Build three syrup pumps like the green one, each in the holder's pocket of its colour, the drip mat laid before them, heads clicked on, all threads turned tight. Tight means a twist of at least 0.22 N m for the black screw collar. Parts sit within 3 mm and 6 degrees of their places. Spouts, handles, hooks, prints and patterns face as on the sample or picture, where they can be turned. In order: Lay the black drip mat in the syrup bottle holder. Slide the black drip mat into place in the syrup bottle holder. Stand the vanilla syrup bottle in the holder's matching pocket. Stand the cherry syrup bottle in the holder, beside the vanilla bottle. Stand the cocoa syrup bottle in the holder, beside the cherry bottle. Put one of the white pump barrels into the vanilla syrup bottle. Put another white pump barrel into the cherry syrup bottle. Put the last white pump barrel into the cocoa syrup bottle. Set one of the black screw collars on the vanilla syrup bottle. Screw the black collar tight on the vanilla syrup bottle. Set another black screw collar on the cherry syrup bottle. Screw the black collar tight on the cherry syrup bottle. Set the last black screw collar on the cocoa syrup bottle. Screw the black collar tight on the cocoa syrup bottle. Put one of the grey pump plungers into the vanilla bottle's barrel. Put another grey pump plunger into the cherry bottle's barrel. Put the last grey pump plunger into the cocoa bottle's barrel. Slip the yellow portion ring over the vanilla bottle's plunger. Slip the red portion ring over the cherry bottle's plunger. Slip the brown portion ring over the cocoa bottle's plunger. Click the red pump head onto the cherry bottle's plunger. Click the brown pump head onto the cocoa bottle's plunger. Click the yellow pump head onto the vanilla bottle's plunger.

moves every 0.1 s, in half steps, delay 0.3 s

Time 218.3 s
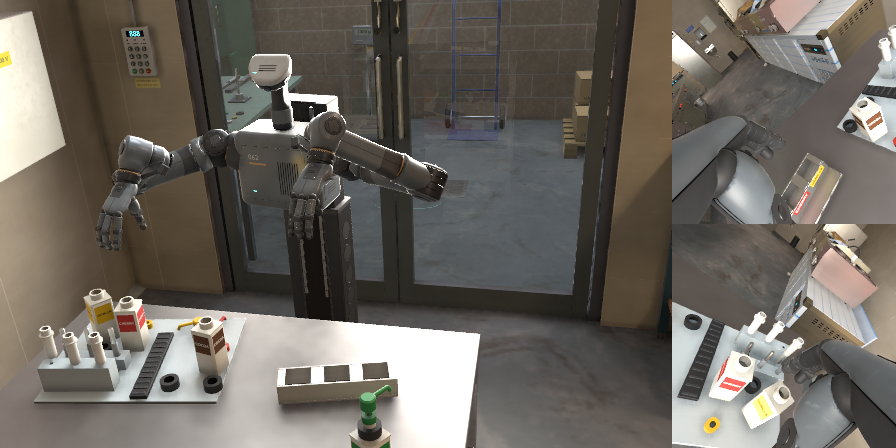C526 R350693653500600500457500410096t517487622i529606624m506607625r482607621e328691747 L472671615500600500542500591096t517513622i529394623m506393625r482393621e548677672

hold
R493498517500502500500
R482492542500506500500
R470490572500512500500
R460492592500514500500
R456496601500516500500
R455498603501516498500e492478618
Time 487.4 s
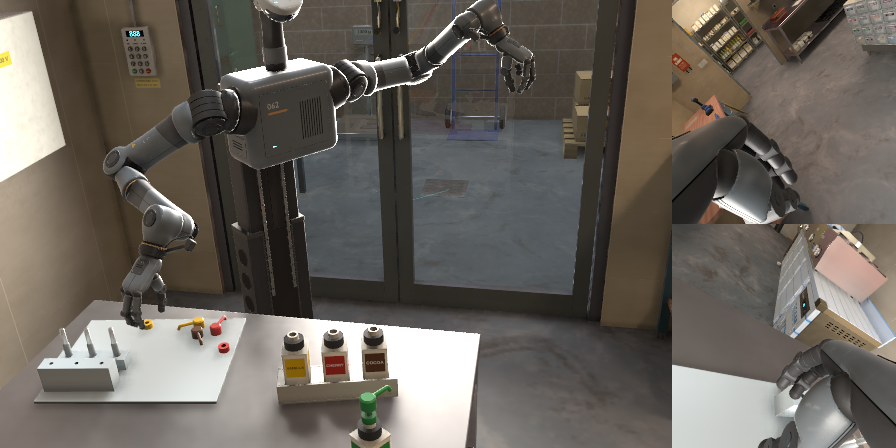C526 R371718595500600500445500416054t517511623i527582625m506582625r487540567e344660695 L616631724499600499412500548005t517464624i524443625m506443625r487460567e554632800

R436514514500504500500e525526534
R459510511e510508517
R481506505
hold
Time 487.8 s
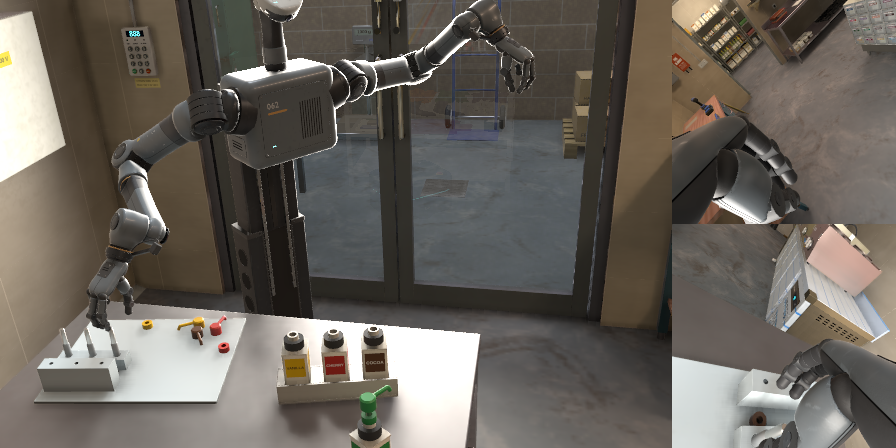C526 R350721600500600500444500417054t517511623i527582625m506582625r487540567e346660708 L616631724499600499412500548005t517464624i524443625m506443625r487460567e554632801

R498500499
hold
R500502500t500503500i500497500m500497500
R501522503t500509500i499492500m500491500
R500542504t500512500i499488500m500487500
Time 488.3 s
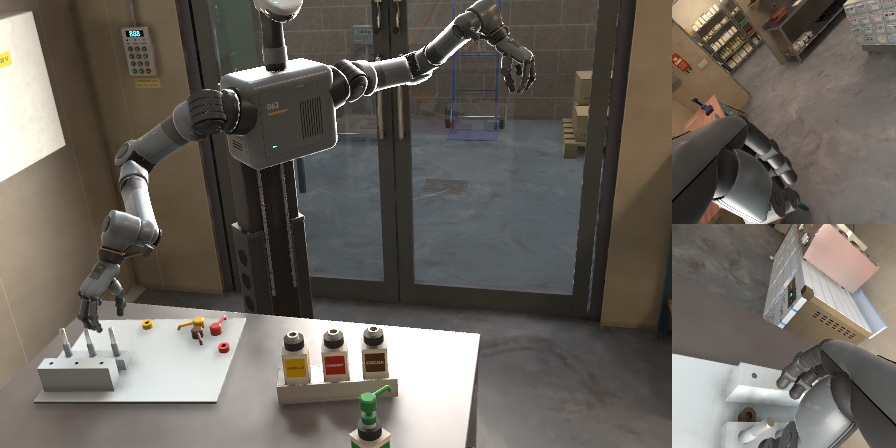C526 R347722601500600500443500417054t517511623i527582625m506582625r487540567e348661710 L616631724499600499412500548005t517464624i524443625m506443625r487460567e554632801

R499546502499500502500t500511500i499488500m500489500
R500538500t500504501i499494500
R500520500t500502500i500497500
Rt500503500i500499500
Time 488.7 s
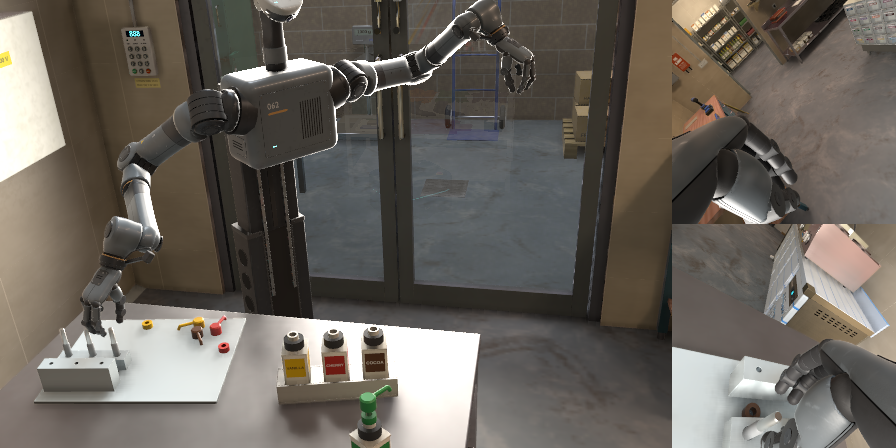C526 R346727601500600500443500418036t517520623i526573625m506572625r487540567e349663710 L616631724499600499412500548005t517464624i524443625m506443625r487460567e554632801

Rt500505499i500496499m500497499r500500499
Rt500502500i500499500m500500499r500499500
hold
Rm500501500r500500501
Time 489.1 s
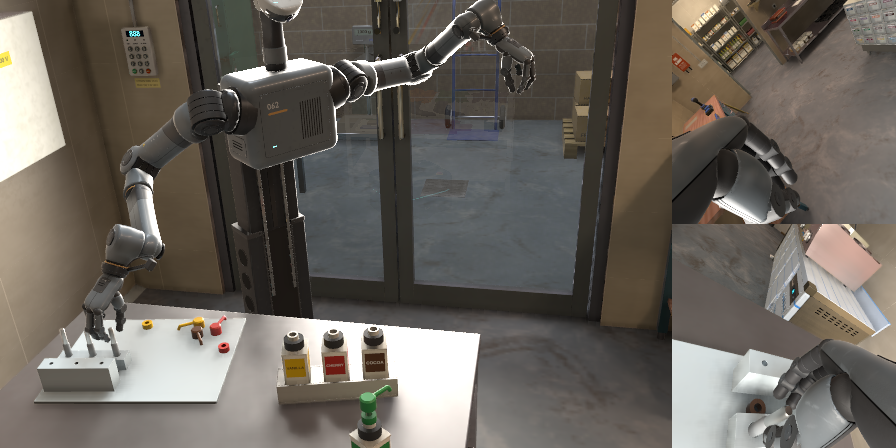C526 R346731601499600500443500417027t517525624i525568625m506568625r487540567e350666710 L616631724499600499412500548005t517464624i524443625m506443625r487460567e554632801

Rt500504500i500495500m500496501
Rt500505500
Rt500505500i499494500m500495500
Rt500504500i499494500m500494500
Rt500504500i499495500m500494500
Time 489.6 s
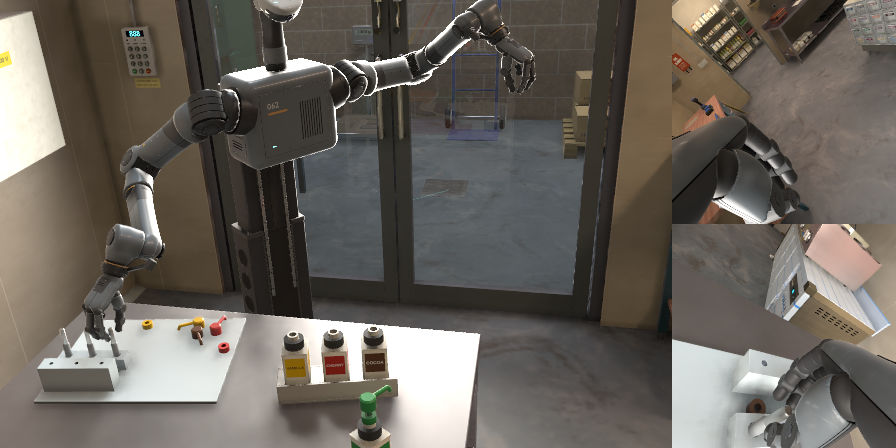C526 R346731601499600500443500418021t517528624i525565625m506566625r487540567e350666710 L616631724499600499412500548005t517464624i524443625m506443625r487460567e554632801

Rt500504500i499494500m500495500
Rt500504500i499494500m500494500
Rt500505500i499494500m500494500
Rt500500499i500498500m500497500
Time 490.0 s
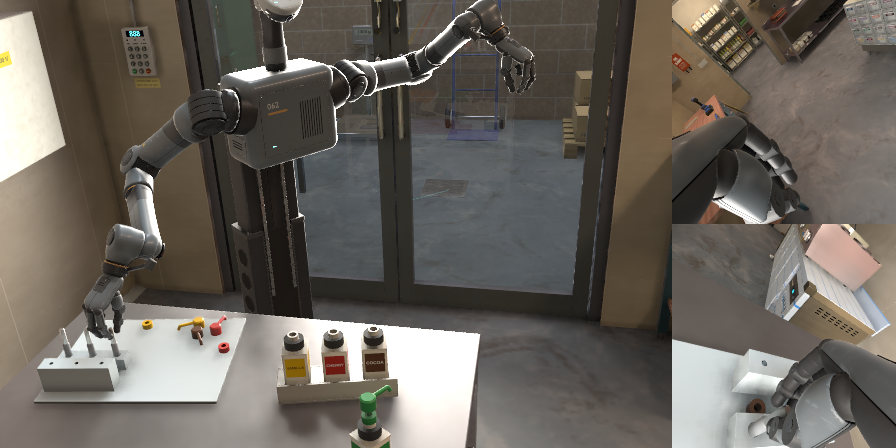C526 R346731601499600500443500418009t517533624i524558625m506559625r487540567e350666710 L616631724499600499412500548005t517464624i524443625m506443625r487460567e554632801

Rt501509497i500495498m500497498r500500499
Rt502517494i499492496m500494496r500500497
Rt503523491i499490495m500491494
R500490500t502521492r500500497
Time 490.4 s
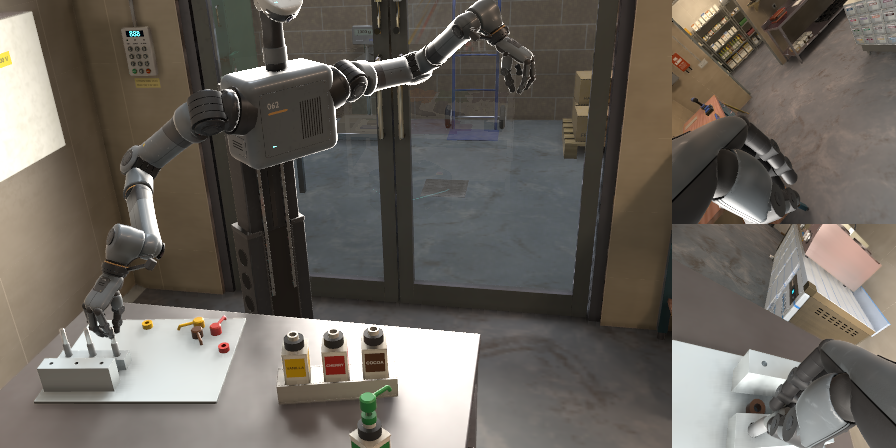C526 R346731601499600500443500417005t517533624i524554626m506555626r487540567e350666710 L616631724499600499412500548005t517464624i524443625m506443625r487460567e554632801

R500472500i499490496m500490495r500500497
R503456499t502519493r500500497e485476500
R505448498500496500500r500500497e488480502
R525450493500492500500e504504502
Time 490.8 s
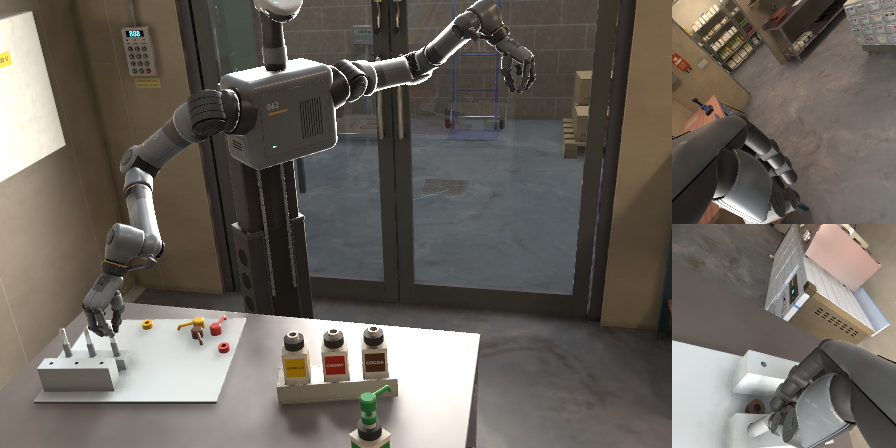C526 R346730601499600500443500418001t517537623i524553624m506555624r487540564e350665710 L616631724499600499412500548005t517464624i524443625m506443625r487460567e554632801

R559456483500488500500r500500497e507518488
R584460474499486502500
R595464470499486502500
R597466471500488500500r500501498
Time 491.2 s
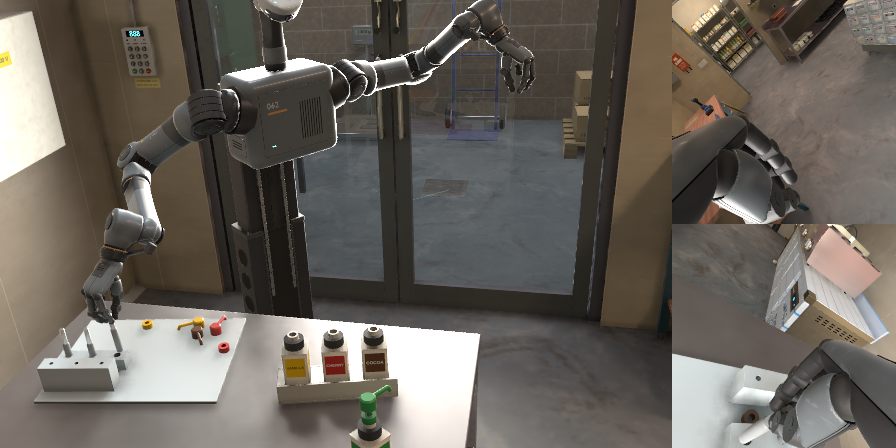C526 R350719600499600500447499415001t517537623i524553625m506555625r487540560e349663711 L616631724499600499412500548005t517464624i524443625m506443625r487460567e554632801

R595466470500490500500
R597466471500492500500e502516434
R598466472500492500500r500501499e502514427
R597466471498492499500e508516423
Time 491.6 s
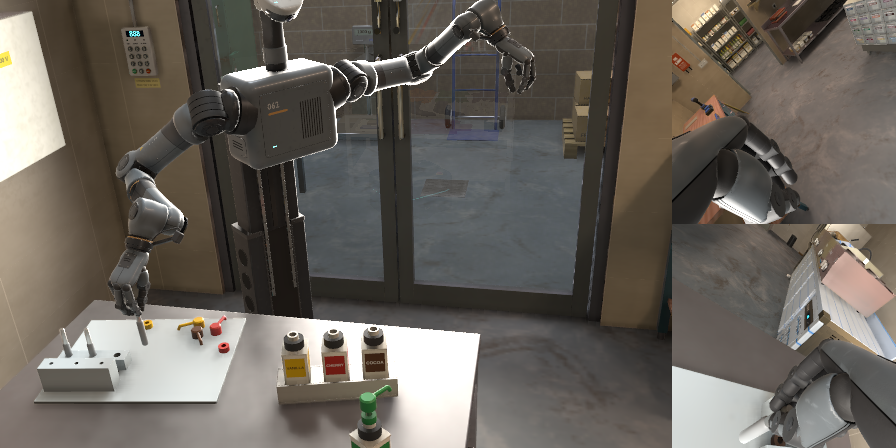C526 R370712594498600499455499411001t517537623i524553625m506555625r487541558e349667703 L616631724499600499412500548005t517464624i524443625m506443625r487460567e554632801

R597466471498492499500e516518420
R597466471500492500500e523514414
R597466471500492500500e529512410
R597468471500492500500e532506407
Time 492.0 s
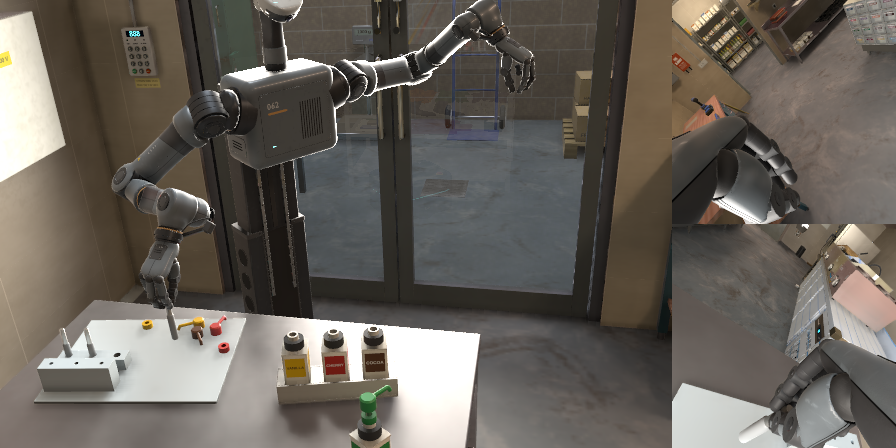C526 R391705588498600498460497408001t517537623i524553625m506555625r487542556e350670687 L616631724499600499412500548005t517464624i524443625m506443625r487460567e554632801

R594468472500492500500e532496407
R597468471500492500500e540494408
R597468471501492498500e553500414
R597468471499492497500e562502419
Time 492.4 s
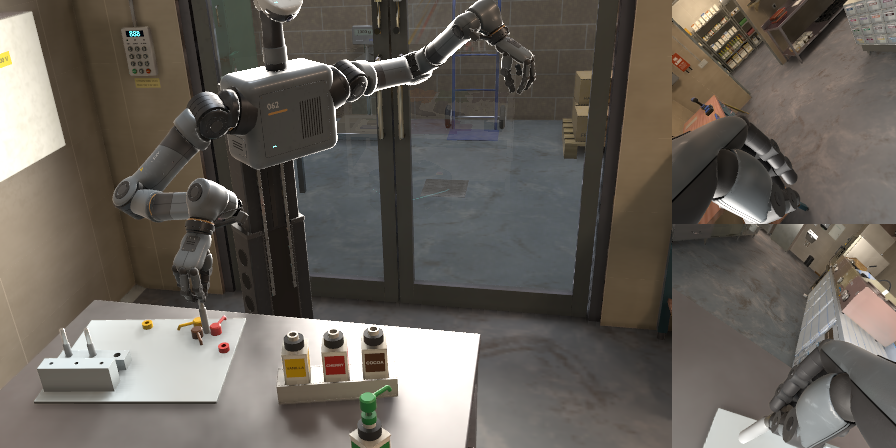C526 R412698581498600498465497406001t517537623i524553625m506555625r487542556e356673668 L616631724499600499412500548005t517464624i524443625m506443625r487460567e554632801

R597468471498492499500
R598468472498490499500
R598470473498488499500
R591472475498488499500
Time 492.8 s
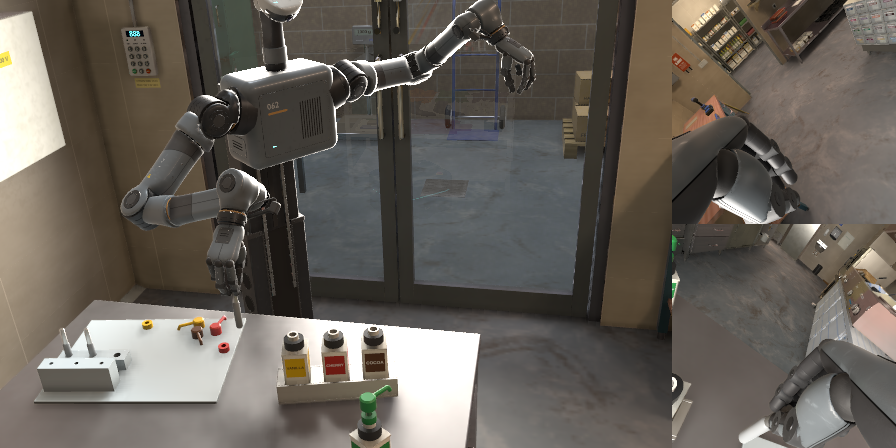C526 R433691575498600497471497404001t517537623i524553625m506555625r487542556e367672649 L616631724499600499412500548005t517464624i524443625m506443625r487460567e554632801

R579476477498488499500
R562482480498488499500
R540490488498490499500
R519496495498492499500
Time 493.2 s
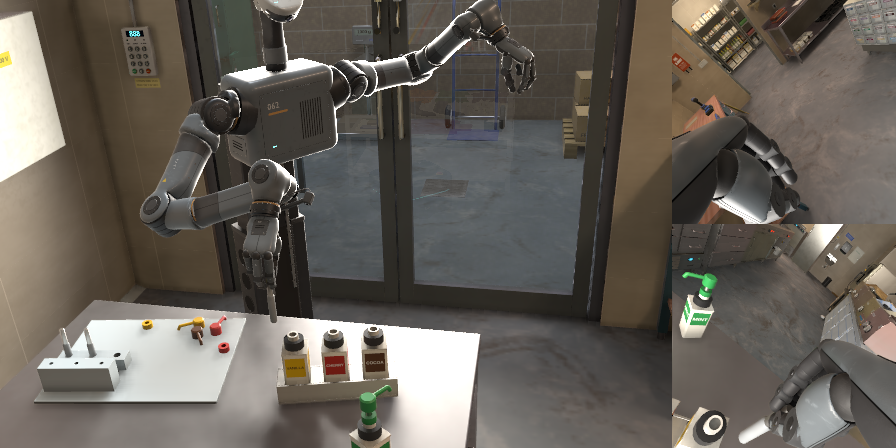C526 R454685569498600496479496402001t517537623i524553625m506555625r487542556e383671635 L616631724499600499412500548005t517464624i524443625m506443625r487460567e554632801

R507500499
hold
R500500500501500498500t501518493m500489494r500501500
R500500500
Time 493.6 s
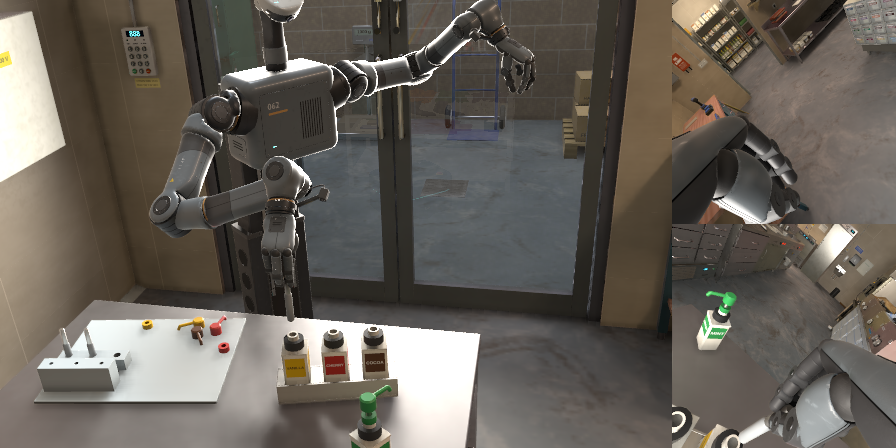C526 R461683566498600495485495401001t517537623i524553625m506555625r487542556e390670630 L616631724499600499412500548005t517464624i524443625m506443625r487460567e554632801

hold
R498510499
R498530499
R498542499503500499500e489506511
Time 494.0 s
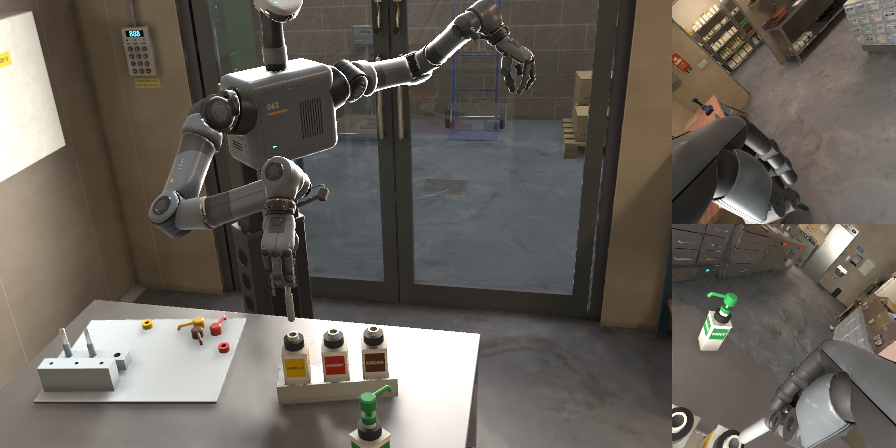C526 R461683566499600496485496401001t517537623i524553624m506555625r486543556e390670630 L616631724499600499412500548005t517464624i524443625m506443625r487460567e554632800

R498542499
R498530499
R500520500
R500520500
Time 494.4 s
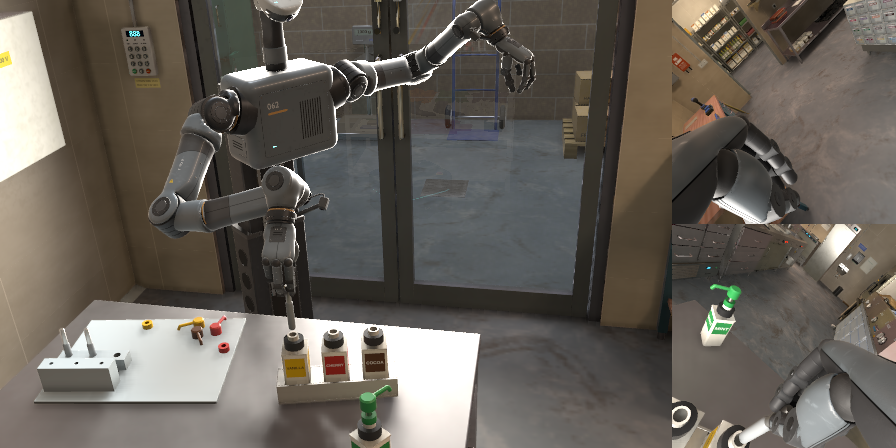C526 R461690566499600497485497401001t517537623i524553624m506555625r486543556e389671632 L616631724499600499412500548005t517464624i524443625m506443625r487460567e554632800

R499530502
R499544502
R498554499
R498560499
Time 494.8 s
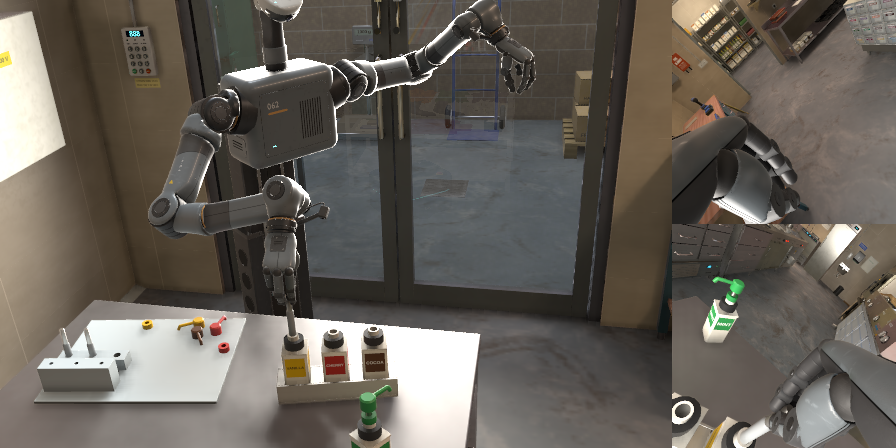C526 R461695566499600496485496401001t517537623i524553624m506555624r486543556e388672633 L616631724499600499412500548005t517464624i524443625m506443625r487460567e554632801

R498560499
R500554500
R499546502
R497532501
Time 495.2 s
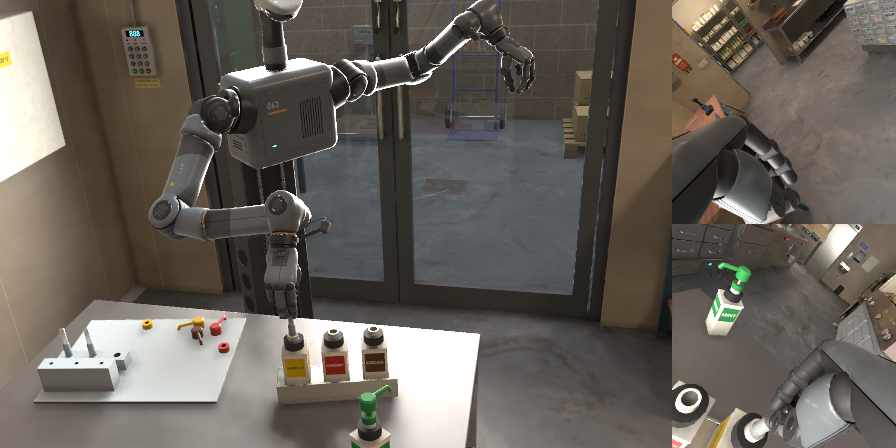C526 R461704566499600496485496401001t517537623i524553624m506555624r486543556e387675636 L616631724499600499412500548005t517464624i524443625m506443625r487460567e554632801

hold
hold
hold
R498518499e496498498
